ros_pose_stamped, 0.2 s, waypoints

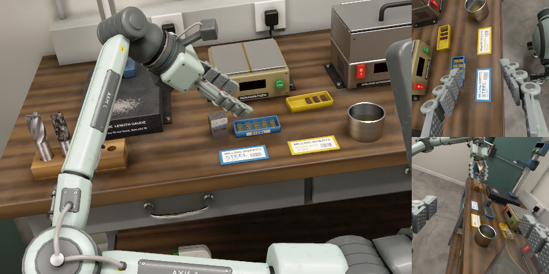R 391 -120 221, 13 99 -7, 98 -11 19, 116. L 448 311 162, 25 -64 -72, -97 -20 -16, 60. Camera -320 373 627, 82 0 -58, -8 -99 -11
right_pose: {position: {x: 0.3908, y: -0.1203, z: 0.2209}, orientation: {x: -0.502, y: -0.532, z: -0.552, w: 0.400}}
right_gripper: {position: 0.1160}
left_pose: {position: {x: 0.4484, y: 0.3114, z: 0.1622}, orientation: {x: 0.700, y: -0.610, z: 0.329, w: 0.174}}
left_gripper: {position: 0.0599}

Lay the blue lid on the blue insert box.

right_pose: {position: {x: 0.3910, y: -0.1203, z: 0.2207}, orientation: {x: -0.501, y: -0.533, z: -0.552, w: 0.400}}
left_pose: {position: {x: 0.4955, y: 0.3095, z: 0.0971}, orientation: {x: 0.687, y: -0.677, z: 0.202, w: 0.172}}
